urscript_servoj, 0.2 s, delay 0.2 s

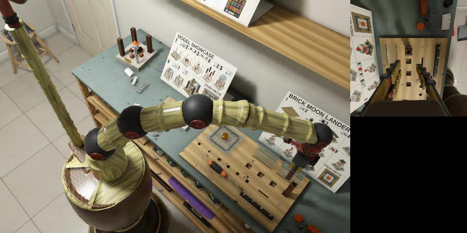R joints 42 43 14 50 0 72 36, 603 -521 204, -1 0 -100, -98 -20 1, 40. Torso joints 216. Base. Camera -80 -640 1298, 35 47 -81, 79 -61 -1
servoj([0.7395, 0.7581, 0.2502, 0.8776, -0.0043, 1.2550, 0.6359])
rq_move(177)
set_torso([0.216])
set_base([0.000, 0.000, 0.0000])

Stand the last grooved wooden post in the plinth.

servoj([0.7680, 0.8709, 0.2203, 0.7829, -0.0058, 1.2653, 0.6515])
set_base([0.000, 0.000, 0.0004])
